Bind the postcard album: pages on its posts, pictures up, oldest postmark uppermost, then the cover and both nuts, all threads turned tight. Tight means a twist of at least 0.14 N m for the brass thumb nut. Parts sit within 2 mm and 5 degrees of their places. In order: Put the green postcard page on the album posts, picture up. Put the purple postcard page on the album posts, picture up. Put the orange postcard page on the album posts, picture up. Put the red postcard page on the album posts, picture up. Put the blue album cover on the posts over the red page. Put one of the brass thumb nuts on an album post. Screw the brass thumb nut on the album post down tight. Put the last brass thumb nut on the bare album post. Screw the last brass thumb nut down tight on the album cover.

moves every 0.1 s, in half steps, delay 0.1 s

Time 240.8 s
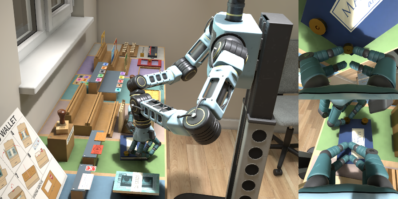C525 R499686568508571430401500488000t518494630i519507630m481508630r481495630e552645657 L506693535511599487576500565016t519516609i519484609m481489607r481511606e546625482

L476500495500646500500t500495497i500507496m500502499r500498499e485472490
L476500501498648500500
L477500507498648500500m500502499
L479500512498648500500m500501499
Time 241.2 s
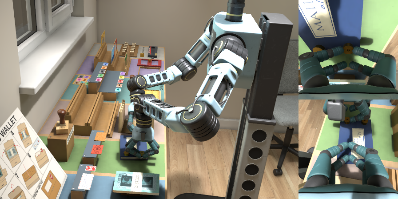C525 R499686568508571430401500488000t518494630i519507630m481508630r481495630e552645657 L502693534497598483599501487016t519515608i519484609m481490606r481510606e543620481

L482500516498648500500t500496498
L486500520500648500500m500499500
L491500523500646500500i500506497r500501500
L495500526500646500500m500499501
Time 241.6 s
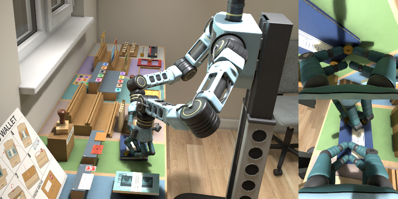C525 R499686568508571430401500488000t518494630i519507630m481508630r481495630e552645657 L498693536485598490556500417016t519515608i519484608m481491605r481509606e543616478

L501500526498648500500
L505500527498648500500
L511500525500648500500
L516500522500648500500
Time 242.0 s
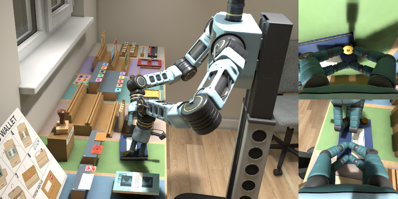C525 R499686568508571430401500488000t518494630i519507630m481508630r481495630e552645657 L498693540483599504475500403016t519516609i519484608m481490606r481510606e543612476

L520500518500648500500
L522500515500646500500
L525500511500646500500
L526500505502640500500e486488502
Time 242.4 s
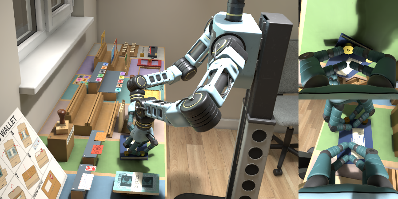C525 R499686568508571430401500488000t518494630i519507630m481508630r481495630e552645657 L501693544493599515411500455016t519516609i519484609m481490606r481510606e542610476

L524500501502628500500
L518500498502598500500
L512500499500558500500
L506500499
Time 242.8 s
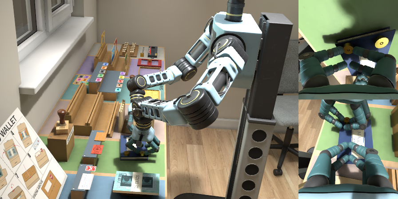C525 R499686568508571430401500488000t518494630i519507630m481508630r481495630e552645657 L504693544505599516403500526016t519516608i519484609m481490606r481510606e540609476

hold
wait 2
Lt500497498i500505497r500499499
L502500500502502502500t500499499i500502499r500499500
Lt500501500i500499500m500499500r500501500
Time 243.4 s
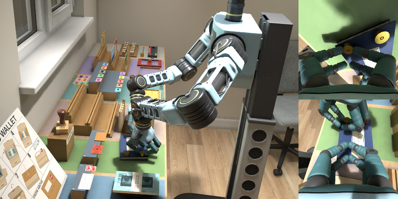C525 R499686568508571430401500488000t518494630i519507630m481508630r481495630e552645657 L505693544507599515407500537016t519516608i519484609m481490606r481510606e540609477

L500498502500494500500t500503500i500496500m500497500r500504500
L496496504500466500500t500505500i500494500m500494500r500506500
L489494505500432500500t500506500i500493500m500491502r500509502
L484490502500398500500t500503500i500497500m500492502
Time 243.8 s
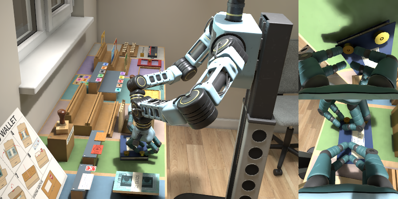C525 R499686568508571430401500488000t518494630i519507630m481508630r481495630e552645657 L505693544505599516405500532022t519519609i519481609m481488606r481513605e540609476

L480490500500374500500m500494502r500506503
L478492496500360500500i500501500
L479494492500354502500m500498501
L481496488500352502500
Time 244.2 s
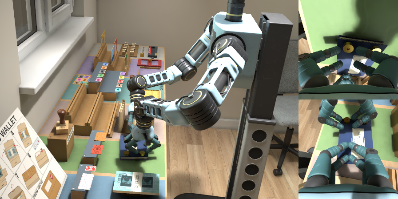C525 R499686568508571430401500488000t518494630i519507630m481508630r481495630e552645657 L501691544495599516405500469028t519522609i519478609m481480608r481520608e542609475

L486498484500352502500m500499501
L490498481502352502500
L495500477502352502500r500501500
L499498478500352502500e495518509
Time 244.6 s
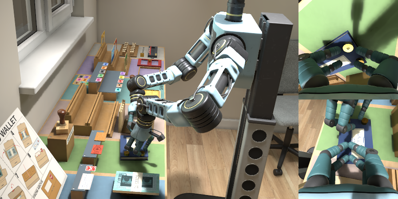C525 R499686568508571430401500488000t518494630i519507630m481508630r481495630e552645657 L498691542485599508451499413028t519522609i519478609m481479609r481521609e543611476

L505500476500352500500
L510500479500354500500
L514500480500354500500
L518498484500352502500
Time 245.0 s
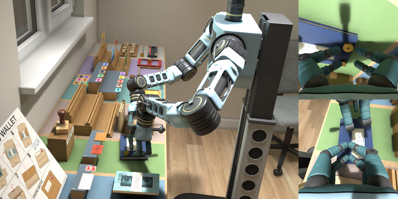C525 R499686568508571430401500488000t518494630i519507630m481508630r481495630e552645657 L498691537485599493543500410028t519522609i519478609m481479609r481522609e543614477

L521498488498352502500
L525498493498352500500
L527498497500352500500
L526500503500354500500e503520510
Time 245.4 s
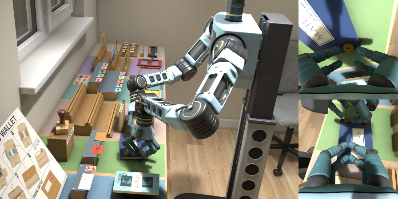C525 R499686568508571430401500488000t518494630i519507630m481508630r481495630e552645657 L502691534495598483596500472028t519522609i519478609m481479609r481522609e543619480

L525500507498354500500
L523498513498354500500
L520498516498352500500
L518500520500352502500
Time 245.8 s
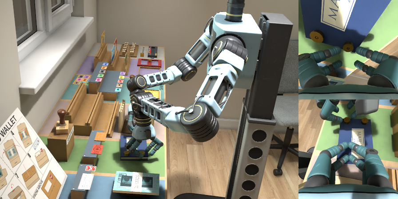C525 R499686568508571430401500488000t518494630i519507630m481508630r481495630e552645657 L505691534508598485590500544028t519522609i519478609m481479609r481522609e544622481

L513500524500352502500
L507504525500354500500
L503506525500356500500
L498508522500368500500e524514501
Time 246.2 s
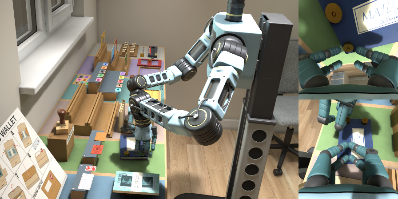C525 R499686568508571430401500488000t518494630i519507630m481508630r481495630e552645657 L508691538517599497516500599028t519522609i519478609m481479609r481522609e548626482

L498508520500386500500e528520505
L496506514500424500500e523518507
L499502508500460500500
hold
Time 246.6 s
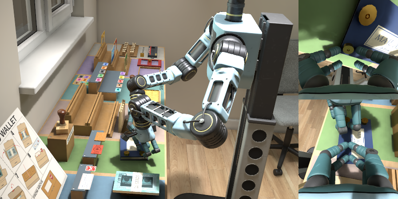C525 R499686568508571430401500488000t518494630i519507630m481508630r481495630e552645657 L508693542515598508451500587028t519522609i519478609m481479609r481522609e552629483

Lt500500501
hold
L502500500
Lt500495500i500505500m500505500r500495500
hold
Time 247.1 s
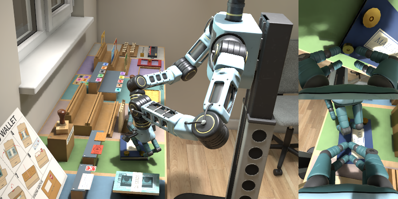C525 R499686568508571430401500488000t518494630i519507630m481508630r481495630e552645657 L508693542514599509445500584027t519522609i519478609m481479609r481522609e553629483

Rm500498499 Lt500495500m500505500
Li500505500m500504500r500495500
Lt500499499i500502499m500502498r500498499
Lt500496497i500506496m500506496r500495496
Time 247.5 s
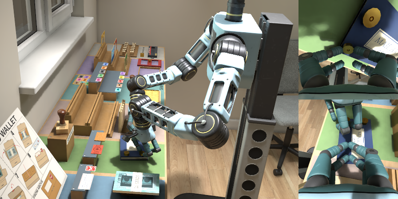C525 R499686568508571430401500488000t518494630i519507630m481508630r481495630e552645657 L508693542514599509445500584019t519517609i519482609m481484609r481517609e553629483

Lt500493495i500510493m500509493r500492494
Li500510493r500492494
L502498498500516500500t500492496i500511494m500506497r500493497
L505498494500546500500
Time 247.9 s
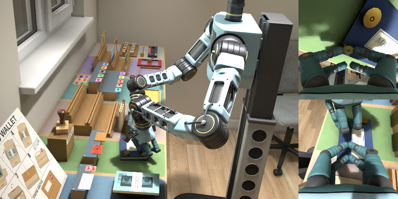C525 R499686568508571430401500488000t518494630i519507630m481508629r481495629e552645657 L508693542514599509445500584016t519516608i519484608m481492604r481509604e553629483

L505498489500582500500t500493497i500509495m500501501r500499501
L506500483500612500500i500510494
L504500478500630500500t500495497i500509495m500500501r500501501
L499500478500640500500t500495498i500508496m500499501r500502501
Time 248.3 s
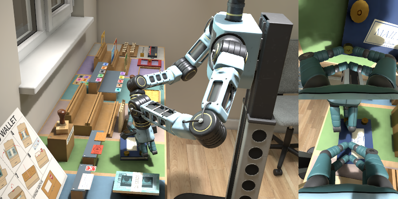C525 R499686568508571430401500488000t518494630i519507630m481508629r481495629e552645657 L508693540517599503481500598015t519515608i519484608m481493604r481507604e551628483

L495500477498642500500t500496498i500507496m500498501r500502501
L490500479498644500500i500506496m500498501r500502501
L486498482498644498500t500497499i500505498m500497502r500503502
L481500486500644498500i500505497m500498501r500502501
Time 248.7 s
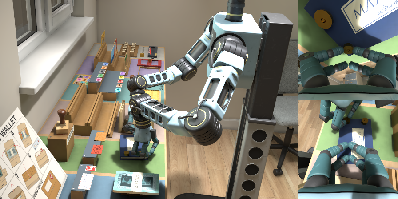C525 R499686568508571430401500488000t518494630i519507630m481508629r481495629e552645657 L507693536513599490558501582016t519516608i519484608m481492605r481509605e547626483

L479500490500644498500t500496498i500507496m500499500r500501500
L478500496500644500500m500501500r500499500
L478500499500644500500m500502499r500498499
L477500505498642500500t500495497i500508495e489472487
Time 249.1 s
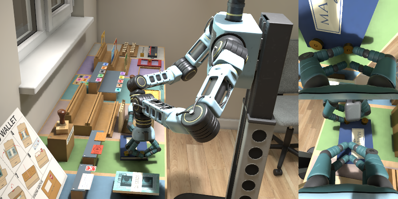C525 R499686568508571430401500488000t518494630i519507630m481509629r481495629e552645657 L504693534502599483599500513016t519516608i519484609m481490606r481511606e544622481

L479500510498636500500
L483500512498622500500t500496498i500507496
L489500511500594500500
L495500507500556500500m500499500r500501500
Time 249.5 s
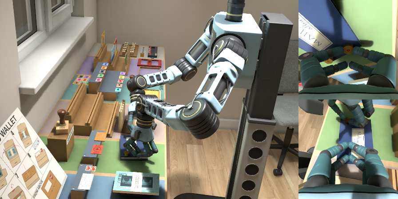C525 R499686568508571430401500488000t518494630i519507630m481508629r481495629e552645657 L500693535489598486579500439015t519516608i519484608m481492605r481509605e543618479

hold
hold
hold
hold
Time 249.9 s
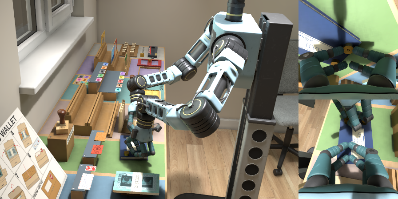C525 R499686568508571430401500488000t518494630i519507630m481508629r481495629e552645657 L499693536486598489562500422016t519516608i519484608m481491605r481510605e543616479

L502502502500502500500t500494497i500509495m500502499r500498499
L500504502500506500500t500491494i500514490m500507495r500493495
L500504502500510500500t500489493i500516488m500509493r500491493
L500504504500518500500t500488492i500517487m500508494r500492494
L497502506498540500500t500489493i500517488m500506496r500494496
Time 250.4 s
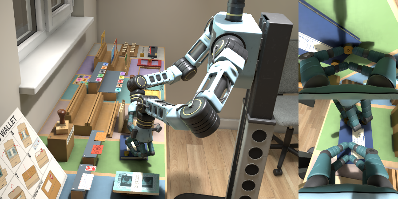C525 R499686568508571430401500488000t518494630i519507630m481509629r481495629e552645657 L499693536486598490560500420014t519515608i519485608m481495603r481506603e543616478

L497502512498564500500
L496502514500580500500
L496502516500584502500
L499502512500570502500
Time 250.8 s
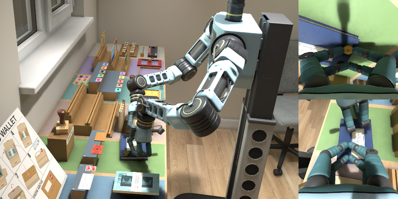C525 R499686568508571430401500488000t518494630i519507630m481508629r481495629e552645657 L498693537484599494534500406014t519515608i519485608m481495603r481506603e543615478

L501502510500550502500
L501502506500528500500
hold
hold
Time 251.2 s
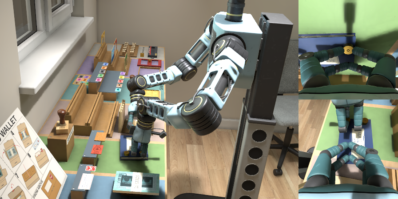C525 R499686568508571430401500488000t518494630i519507630m481508629r481495629e552645657 L498693539483598500502500400014t519515607i519485608m481495603r481506603e543613477

hold
hold
L502502504500516502500
L501502506500532502500
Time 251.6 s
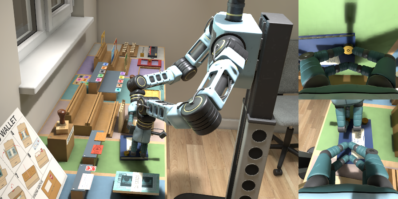C525 R499686568508571430401500488000t518494630i519507630m481508629r481495629e552645657 L498693539483599500500500400014t519515607i519485608m481495603r481506603e543613477

L501502508498542502500
L503502508498546500500
L503502508500540500500
L503502506500532500500
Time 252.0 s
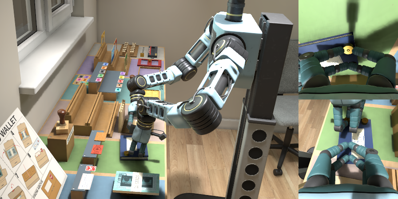C525 R499686568508571430401500488000t518494630i519507630m481509629r481495629e552645657 L498693540483598503483500401014t519515607i519485608m481495603r481506603e543613477

Rr500503499 L502502504500520500500
L502502502
Rm500497499
hold
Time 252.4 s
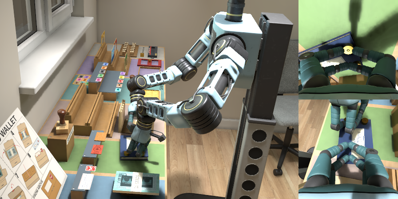C525 R499686568508571430401500488000t518494630i519507630m481509629r481495629e552645657 L498693541484599506466500406014t519515607i519485608m481495603r481506603e543612476

hold
L502502504500516502500
L503502506500532502500
L505502507500544500500
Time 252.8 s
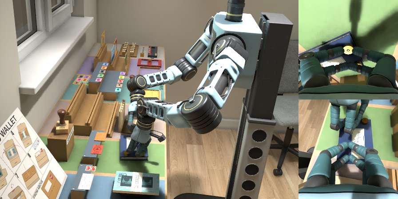C525 R499686568508571430401500488000t518494630i519507630m481509629r481495629e552645657 L498693541484599506462500408014t519515607i519485608m481495603r481506603e543612476

L505502507500546500500
L505502507500540500500
L506502505500532500500
L504502504500522500500
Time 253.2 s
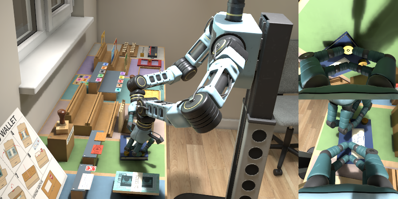C525 R499686568508571430401500488000t518494630i519507630m481508629r481495629e552645657 L499693542486599510441500419014t519515607i519485608m481495603r481506603e543611476

hold
hold
hold
hold
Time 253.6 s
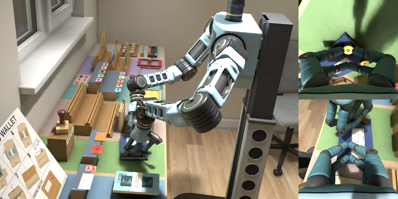C525 R499686568508571430401500488000t518494630i519507630m481508629r481495629e552645657 L499693543487599511435500424014t519515607i519485608m481495603r481506603e543611476

L504502502500516502500
L506502505500532502500
L507502505500542500500
L507502507500546500500
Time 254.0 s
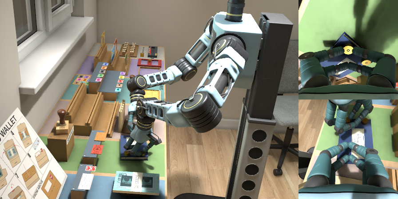C525 R499686568508571430401500488000t518494630i519507630m481508629r481495629e552645657 L499693543488599512428499431014t519515607i519485608m481495603r481506603e543611476

L507502505500540500500
L506502505500534500500
hold
hold
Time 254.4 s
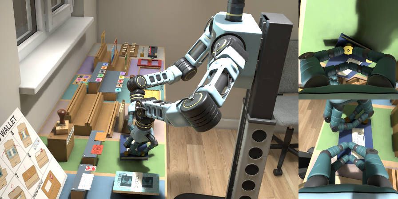C525 R499686568508571430401500488000t518494630i519507630m481508629r481495629e552645657 L500693544491599514415500448014t519515607i519485608m481495603r481506603e543610476

hold
hold
L502502500502502500500
hold
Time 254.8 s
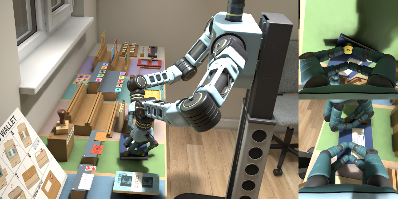C525 R499686568508571430401500488000t518494630i519507630m481508629r481495629e552645657 L500693544491599514414500450013t519514607i519485608m481495603r481506603e542610476

Lt500492497i500515489m500505497r500495497
L502508500t500494498i500511493m500502499r500498499
R502502502500500500500 L502508500500502500500t500496500i500508496m500500501r500500501
L502510500500504500500t500498501i500505498m500497502r500503502
L504512500500510500500t500500502i500503500m500495503r500505503
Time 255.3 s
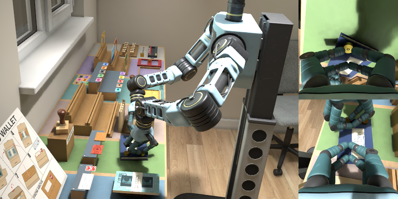C525 R499686568508571430401500488000t518494630i519507630m481509630r481495630e552645657 L500692544492599514413500450011t519513607i519486607m481494604r481507604e542610476

L504512500502516500500
L506512503502520500500
L506512503502522500500r500501501
L506512501502522500500
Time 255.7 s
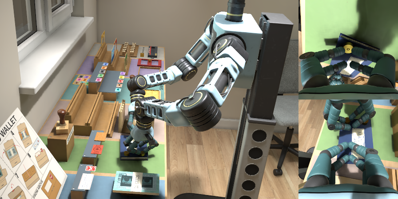C525 R499686568508571430401500488000t518494630i519507630m481509630r481496630e552645657 L501693544493599515410500457011t519514607i519486607m481490607r481511607e542610476

L504512500502518500500
L504512500502514500500t500498501i500503500
L504512502502512500500
L504512502502510500500
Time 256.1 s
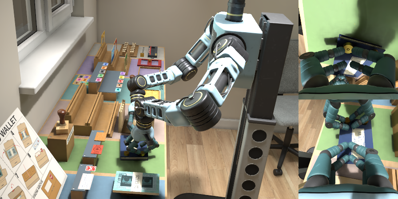C525 R499686568508571430401500488000t518494630i519507630m481509630r481496630e552645657 L501693544494599515406500466012t519514607i519486607m481490607r481511607e542610476

hold
L502512500502504500500
hold
hold
